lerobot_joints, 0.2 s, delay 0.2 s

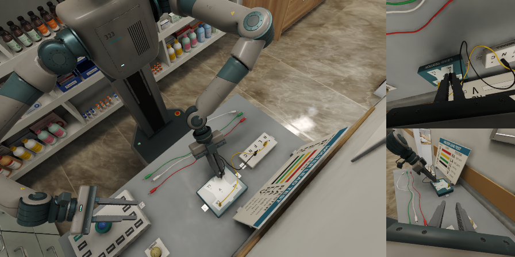R joints 22 78 -28 112 -70 40 -41, 585 -368 200, 51 65 -56, 79 -61 1, 33. L joints 94 8 -121 103 -136 61 -77, 661 -51 74, 58 -13 -80, 22 97 0, 11. Torso joints 732. Base. Camera 840 -233 874, -44 26 -86, 66 74 -11
{"right_j1.pos": 22.0, "right_j2.pos": 78.4, "right_j3.pos": -28.3, "right_j4.pos": 111.7, "right_j5.pos": -69.5, "right_j6.pos": 40.3, "right_j7.pos": -41.4, "right_grip.pos": 26, "left_j1.pos": 93.5, "left_j2.pos": 8.5, "left_j3.pos": -121.1, "left_j4.pos": 103.1, "left_j5.pos": -136.3, "left_j6.pos": 61.2, "left_j7.pos": -76.5, "left_grip.pos": 8, "t1.pos": 731.8, "forward.pos": 0.0, "left.pos": 0.0, "turn_left.pos": 0.0}

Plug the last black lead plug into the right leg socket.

{"right_j1.pos": 21.9, "right_j2.pos": 78.4, "right_j3.pos": -28.3, "right_j4.pos": 111.7, "right_j5.pos": -69.4, "right_j6.pos": 40.2, "right_j7.pos": -41.5, "right_grip.pos": 26, "left_j1.pos": 92.4, "left_j2.pos": 8.1, "left_j3.pos": -121.5, "left_j4.pos": 101.7, "left_j5.pos": -137.1, "left_j6.pos": 60.6, "left_j7.pos": -76.6, "left_grip.pos": 0, "t1.pos": 731.8, "forward.pos": 0.0, "left.pos": 0.0, "turn_left.pos": 0.0}
